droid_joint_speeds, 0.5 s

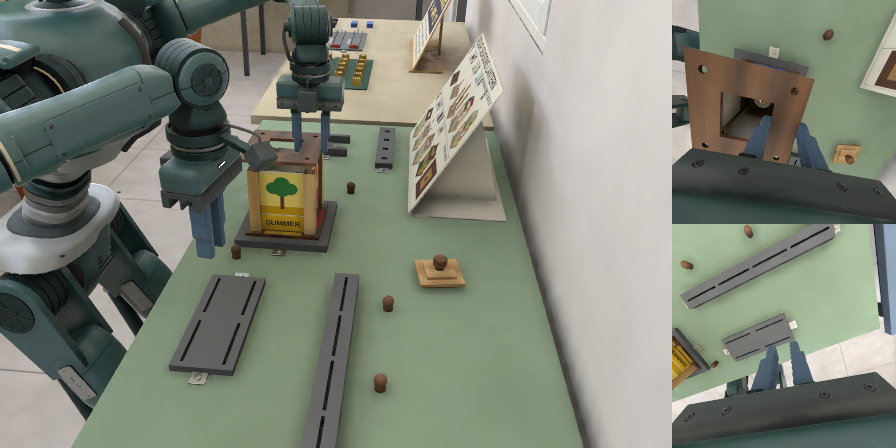R joints 122 78 -104 122 -75 101 55, 346 -334 214, 0 0 -100, -18 -98 0, 18. L joints 109 28 -101 107 -74 84 -14, 409 72 172, 0 0 -100, 100 0 0, 36. Torso joints 404. Base. Camera 564 -963 621, -9 86 -51, 99 11 1

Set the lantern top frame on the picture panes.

[0.00, 0.00, 0.00, 0.00, 0.00, 0.00, 0.00, 0.84, -0.02, 0.00, -0.01, -0.02, -0.02, -0.01, -0.01, 1.00, 0.000, 0.000, 0.000, 0.000]
